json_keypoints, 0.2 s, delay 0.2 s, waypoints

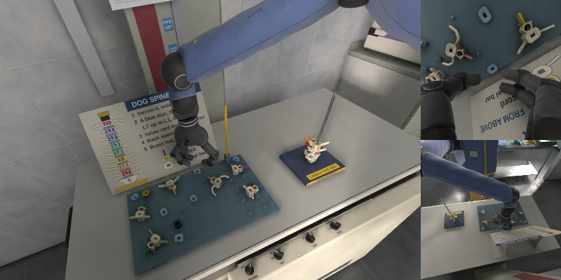R 760 49 54, -1 0 -100, 66 75 -1, 36, tips 0 -30 159, 15 28 160, -15 28 160. Base. Camera 264 183 616, 69 -27 -67, -44 -89 -9
{"arm": {"points": [761.5, 49.2, 174.3, 741.5, 27.7, 54.7, 778.1, 69.6, 54.0], "thumb": [0.0, -29.8, 159.1], "index": [15.2, 28.4, 159.7], "middle": [-15.2, 28.2, 159.8]}, "base": [0.0, 0.0, 0.000]}

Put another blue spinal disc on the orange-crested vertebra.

{"arm": {"points": [764.7, 52.0, 165.9, 745.6, 30.2, 46.2, 782.1, 72.5, 45.7], "thumb": [0.0, -29.6, 159.0], "index": [15.2, 28.5, 159.9], "middle": [-15.2, 28.4, 159.9]}, "base": [0.0, 0.1, 0.000]}
